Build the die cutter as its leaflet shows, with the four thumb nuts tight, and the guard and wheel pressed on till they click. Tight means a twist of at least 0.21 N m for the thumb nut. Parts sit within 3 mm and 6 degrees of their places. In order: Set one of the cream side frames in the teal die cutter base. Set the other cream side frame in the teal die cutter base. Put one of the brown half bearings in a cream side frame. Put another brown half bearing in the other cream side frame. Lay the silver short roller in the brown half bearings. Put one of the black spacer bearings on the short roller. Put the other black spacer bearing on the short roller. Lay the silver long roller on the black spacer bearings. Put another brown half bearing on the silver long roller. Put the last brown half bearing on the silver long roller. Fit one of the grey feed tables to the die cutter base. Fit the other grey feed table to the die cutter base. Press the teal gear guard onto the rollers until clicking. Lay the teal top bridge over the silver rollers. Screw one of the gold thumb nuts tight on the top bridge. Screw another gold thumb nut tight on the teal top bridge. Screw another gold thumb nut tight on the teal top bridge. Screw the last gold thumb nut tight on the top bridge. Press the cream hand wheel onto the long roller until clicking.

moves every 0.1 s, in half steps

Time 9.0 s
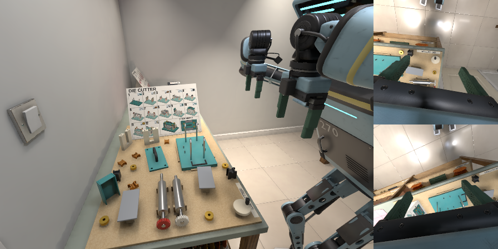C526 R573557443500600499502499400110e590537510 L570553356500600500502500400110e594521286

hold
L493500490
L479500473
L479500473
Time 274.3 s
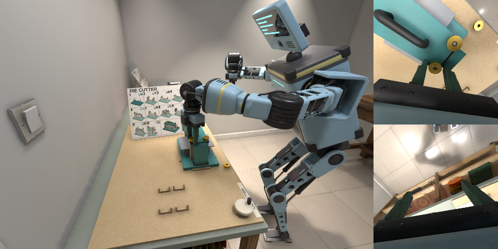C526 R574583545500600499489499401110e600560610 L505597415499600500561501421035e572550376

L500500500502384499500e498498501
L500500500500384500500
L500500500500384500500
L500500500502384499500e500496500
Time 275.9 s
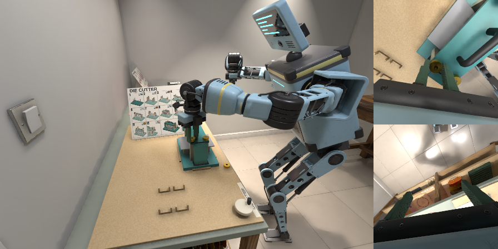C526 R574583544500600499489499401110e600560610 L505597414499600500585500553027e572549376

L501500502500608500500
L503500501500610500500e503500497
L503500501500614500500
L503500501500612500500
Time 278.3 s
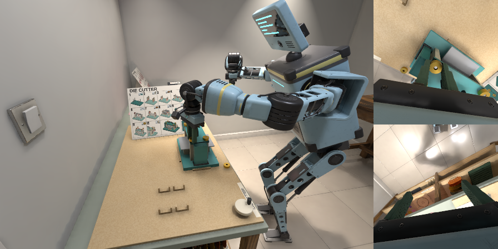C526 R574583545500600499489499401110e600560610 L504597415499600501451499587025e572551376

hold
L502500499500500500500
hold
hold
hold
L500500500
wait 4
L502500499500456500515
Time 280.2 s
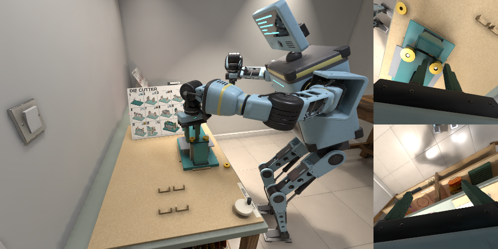C526 R574583545500600499489499401110e599560610 L505597415499600501414500450035e572551376

L500502500499388498500
L500500500502390499500e498496501
L500500500500390500500
L500498500500388500500
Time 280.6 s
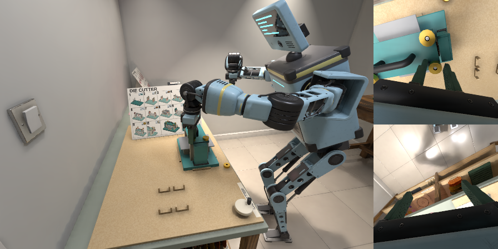C526 R574583545500600499489499401110e599560610 L505597415499600501471500404035e572551376

L500500500502390499500e500498500
L500500500502390499500
L500500500502390499500
L500502500500388500500e500498500
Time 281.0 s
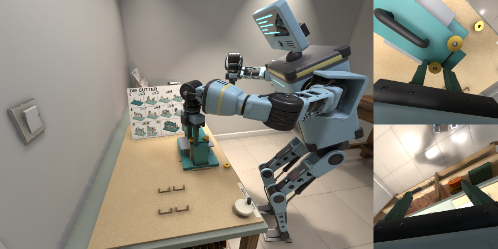C526 R575583545500600499489499401110e600560610 L505597415499600501561501421035e572551376

L500500500500388500500
L500498500502390499500
L500502500502390499500
L500500500500390500500e498496501
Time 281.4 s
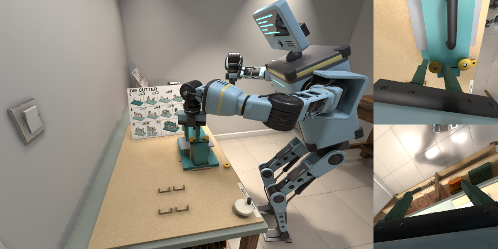C526 R575583545500600499489499401110e600560610 L505597415499600501600501494035e572551376

L500500500499388498500
L500498500502390499478
L500500500500424500500
L500500500500468500500
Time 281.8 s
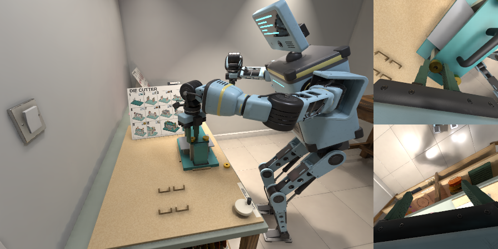C526 R575583545500600499489499401110e599560610 L505597415499600501578500563026e572551376

hold
L500500500500502500500
L500500500500536500500e502492499
L500500500500580500500
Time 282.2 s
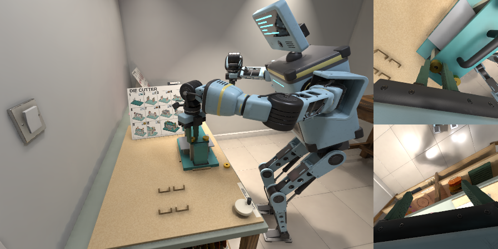C526 R575583545500600499489499401110e600560610 L505597415499600501578500563025e572551376

L501500502500604500500
L503500501500610500500
L503500501500610500500e503498497
L503500501499612503500
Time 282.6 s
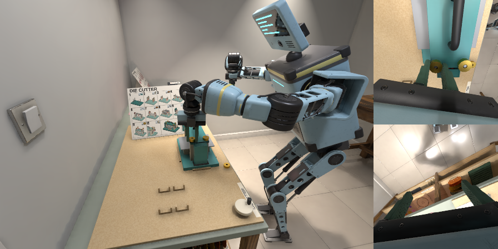C526 R574583545500600499489499401110e600560610 L504597415500600501598500479025e572551376

L503500501499612503500
L503500501500612500500e500500500
L504500501500612500500
L504500501500610500500
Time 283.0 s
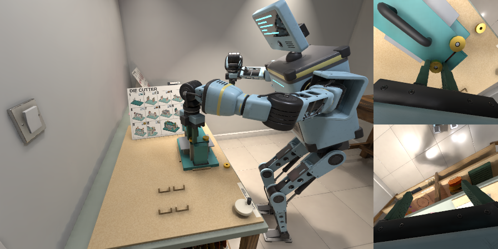C526 R574583545500600499489499401110e599560610 L504597415499600501548501412025e572551376

L504500501500610500500e498498501
L504500501498612501500
L506500498498612501500
L506500498497612499500e500498500
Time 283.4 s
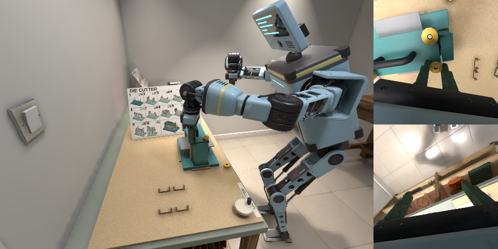C526 R574583545500600499489499401110e600560610 L504597415499600501466501406025e572551376

L506500498497610499500
L505500496498610501500
L505500496498610501500e501498497
L503500497498610501500
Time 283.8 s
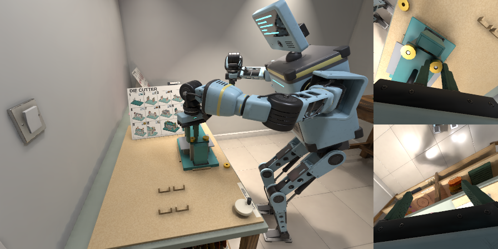C526 R574583545500600499489499401110e600561610 L504597415499600502411500454025e572551376

L503500497498612501500
L503500495496612501500e500498500
L503500495499610503500
L501500496499610503500
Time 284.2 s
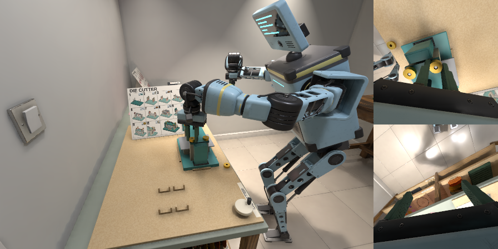C526 R574583545500600499489499401110e600560610 L505598415500600501411499546025e572551376

L501500496499610503500e501498497
L501500496499610503500
L501500497499610503500
L501500497498586501500
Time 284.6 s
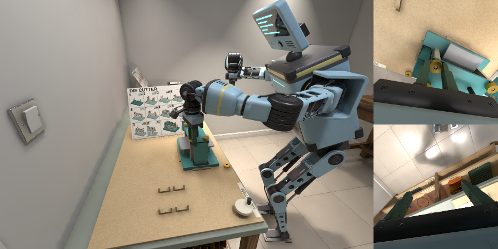C526 R574583545500600499489499401110e600560610 L505598415500600501475499597025e572551376

L499500498500542500500
hold
hold
hold
hold
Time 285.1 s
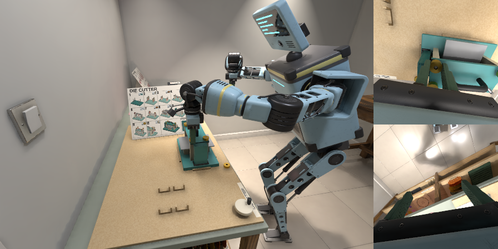C526 R575583545500600499489499401110e600560610 L505598415500600501494499600025e572552376

L499500498500452500514e503492497
L499500498500406500510
L499500498500388500500
L501500502500388500500
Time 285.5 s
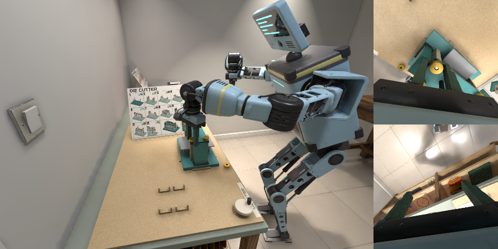C526 R574583545500600499489499401110e599560610 L505598415499600500432499574035e572551376

L501500502502390499500e498496501
L500500500502390499500
L500500500500388500500
L500500500499390498500e501498502
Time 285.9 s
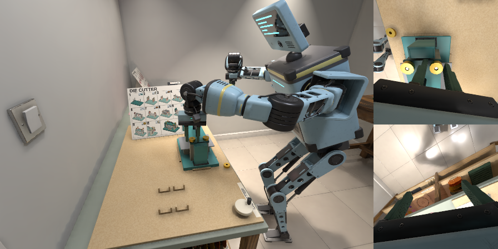C526 R575583545500600499489499401110e599561610 L505598415499600500400499498035e572551376

L500500500501390497500
L500500500502390499500
L500502500500388500500e500498500
L500498500500390500500
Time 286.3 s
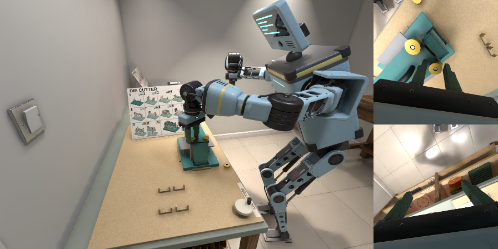C526 R574583545500600499489499401110e600560610 L505598415499600500436500424035e572551376

L501498502502390499500
L500502500502388499500e498500501
L499500498500388500500
L500500500500390500500
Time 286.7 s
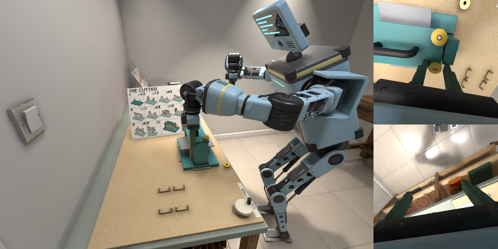C526 R575583545500600499489499401110e600560610 L505598415499600500515500401035e572551376

L500500500502390499500e498498501
L500500500502388499500
L500500500502388499500
L500500500502390499500e500498500
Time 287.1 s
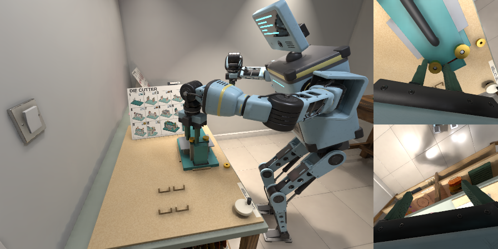C526 R575583545500600499489499401110e599561610 L505598415499600501578501438035e572551376

L500500500499390498500
L500500500500390500500
L500502500500390500500e503498497
L500498500502390499500
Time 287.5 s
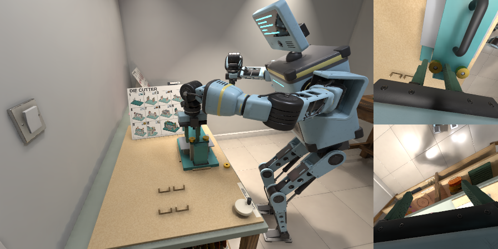C526 R574583545500600499489499401110e600560610 L505598415499600500598501518035e572551376

L500498500502392499478
L500500500500428500500
L502502499500472500500
hold
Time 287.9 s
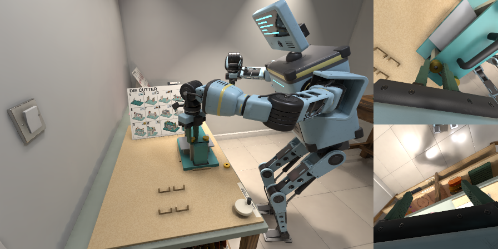C526 R574583545500600499489499401110e599560610 L505597415499600501576500566027e572551376

L502502499500504500500
L500502500500540500500e500496500
L500502500498584501500
L502502499498606501500
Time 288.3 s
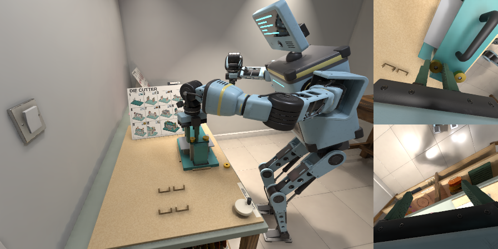C526 R574583545500600499489499401110e599561610 L504597415499600501596501529027e572551376

L502502499498610501500e500498500
L503502501498610501500
L503502501500612500500
L503502501500612500500
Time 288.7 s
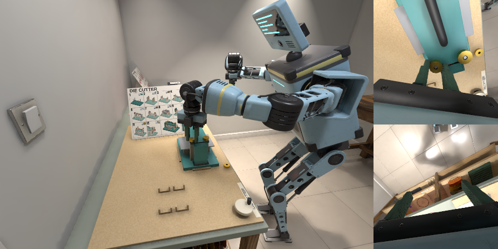C526 R574583545500600499489499401110e600560610 L504597415499600501585501448027e572551376

L504502501498612501500e501496497
L504502501498612501500
L504502501499612498500
L504502499499612498500
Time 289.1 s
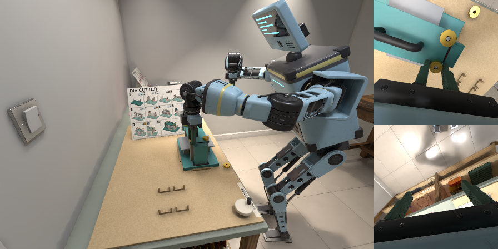C526 R574583545500600499489499401110e600560610 L504598415499600501516501401027e572551376

L504502499497612499500e502498499
L504502499498610501500
L504502499498612501500
L504502499497612499500e502498499
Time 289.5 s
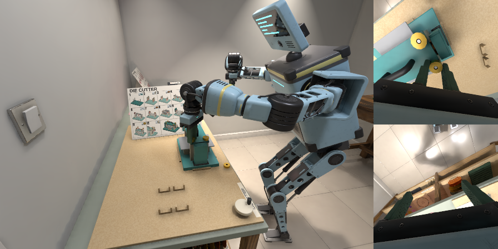C526 R574583545500600499489499401110e600560610 L504598415499600501436500423027e572551376

L503502497497612499500
L503502497497610499500
L503502497498610501500
L503502497498610501500e501496497
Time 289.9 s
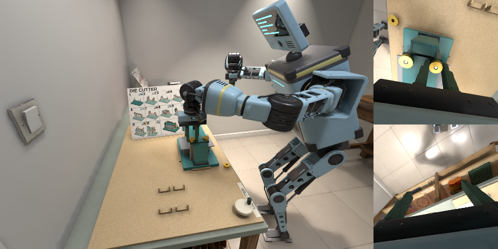C526 R574583545500600499489499401110e600560610 L504598415499600501400499496027e572552376

L503502497498612501500
L503502497498612501500
L501502497498610501500
L501502497498610501500e500496500
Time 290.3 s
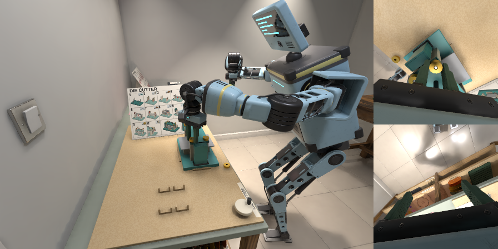C526 R574583545500600499489499401110e599561610 L504598415499600501424499565027e572552376

L501500497500578500500
L501500497500532500500
hold
hold
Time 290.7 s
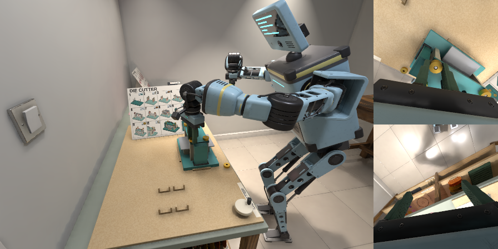C526 R574583545500600499489499401110e599560610 L505598415499600501451499587027e572551376

L501500497500526500500
L501500497500550500500
L501500497500546500500
L501500497500534500500
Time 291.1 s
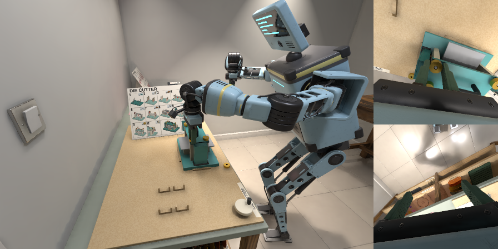C526 R574583545500600499489499401110e599560610 L505598415500600501479499598027e572551376

L501500497500518500500
hold
hold
L499500498498526501500
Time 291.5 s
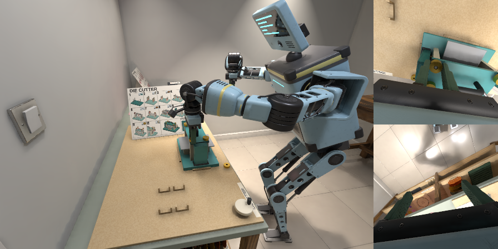C526 R574583545500600499489499401110e599560610 L505598415500600501487499599026e572552376

L499500498498550501500
L499500498500548500500
L499500498500534500500e500494500
L499500498500518500500
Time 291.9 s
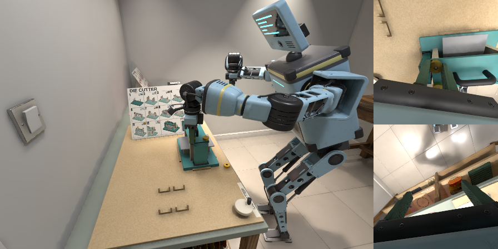C526 R575583545500600499489499401110e599560610 L505598415500600500517500598025e572551376

hold
hold
L502500499500520500500
L502500499500536500500
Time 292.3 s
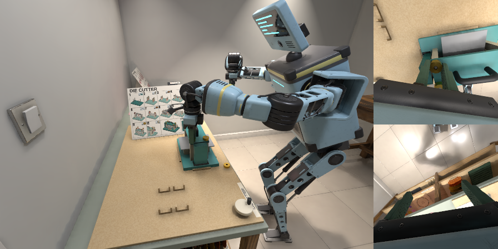C526 R574583545500600499489499401110e599560610 L505598415500600501527500596025e572551376

L500500500500534500500
L500500500500526500500
L500500500500516500500
hold
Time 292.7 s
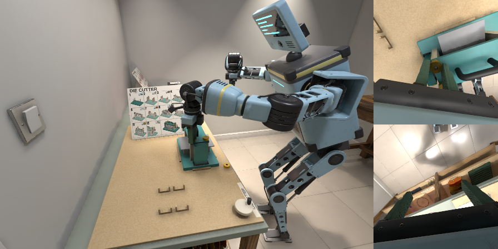C526 R575583545500600499489499401110e599560610 L505598415500600501540500592026e572551376

hold
L500500500500504500514
L500500500500504500512
hold
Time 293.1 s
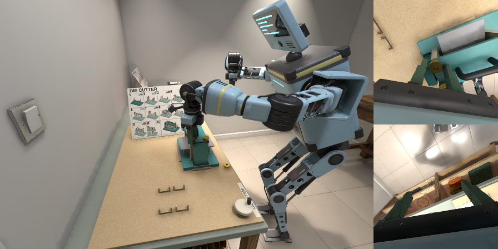C526 R575583545500600499489499401110e599560610 L505598415500600500542500591038e572551376

hold
L500494500
L502466499
L506434498501494502515
L520426496500466500500e510466491
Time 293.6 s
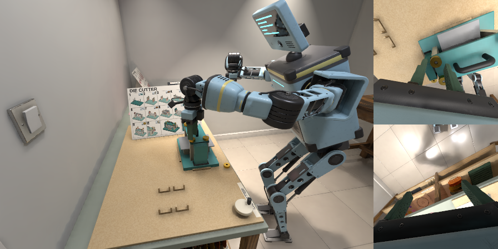C526 R574583545500600499489499401110e599560610 L505590415499600501540500591041e572549376

L535434491500436500500e517466480
L545454488500416500500e526476469
L550474487500404500500e534468462
Re501498502 L554490485499400498500e543456462
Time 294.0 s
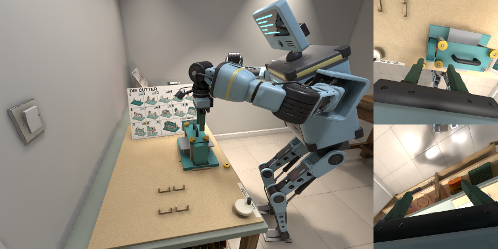C526 R575583545500600499489499401110e600560610 L513580413499600500491500600053e578542370

L557494487501402497500e545466461
L557502487501400497500e541490462
L555500487502400499500e537498465
L554510485501398497500e537508465
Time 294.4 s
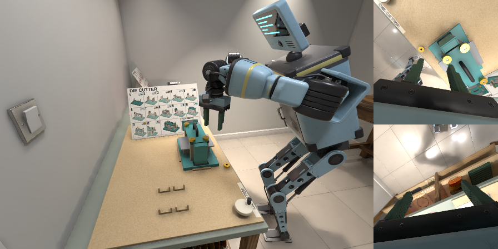C526 R575583545500600499489499401110e600560610 L525579409499600500425500566053e588537361

L554516485499396498500e536510468
L551526489499394498500e535512470
L545536490500394500500e534516473
L533548492502396499500e525518480
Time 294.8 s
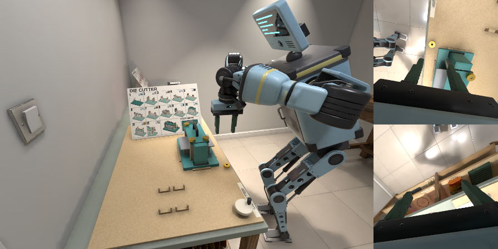C526 R575583545500600499489499401110e600560610 L538585406499600500402499482053e596540354

L523556493501398497500e516526485
L513578496499426498500e509530489
L506606498500466500500e505530494
L502602499500488500500
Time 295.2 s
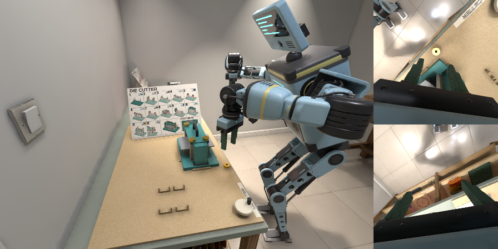C526 R575583545500600499489499401110e600560610 L541603405500600500425500434053e598546352

L502580499
L501550502
hold
hold
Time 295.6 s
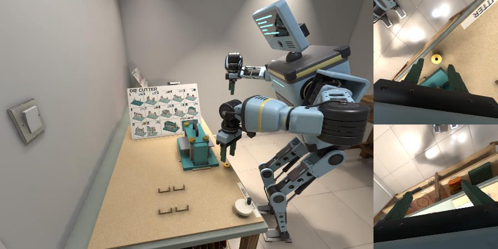C526 R574583545500600499489499401110e600560610 L542615405501600500426500433053e597550352

hold
L499500498
L499508498
L499530498501500502500
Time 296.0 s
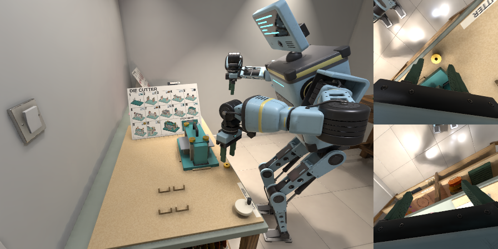C526 R575583545500600499489499401110e600560610 L542615405500600500426500433053e598550352

L499548496
L499550498
L498540501
L500522500
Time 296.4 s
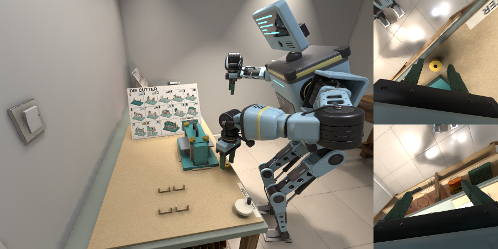C526 R574583545500600499489499401110e600560610 L541625405500600500426500433053e597553352

hold
hold
L500500500502500499461
hold
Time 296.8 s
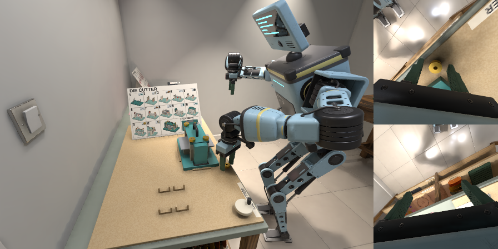C526 R575583545500600499489499401110e600560610 L541626405500600501426500433051e597553352

L500500500500500500500
hold
hold
hold
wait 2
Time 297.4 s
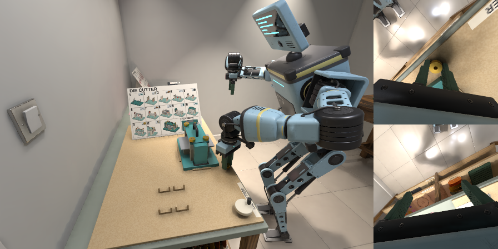C526 R574583545500600499489499401110e600560610 L541626405500600501426500433027e597553352

L500472500
L500440500
L500410500e509472495
L500394500500496500500e506466498
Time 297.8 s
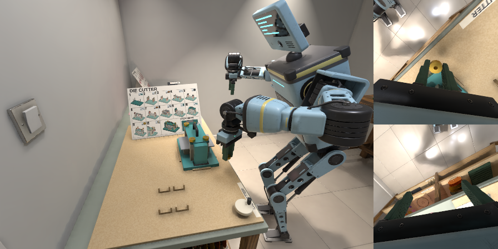C526 R575583545500600499489499401110e600560610 L541611405499600501426500433027e598550351

L497394505500476500500e499468503
L493402511499450498500e489468512
L485418526499424498500e475468520
L475434541500406500500e463468530
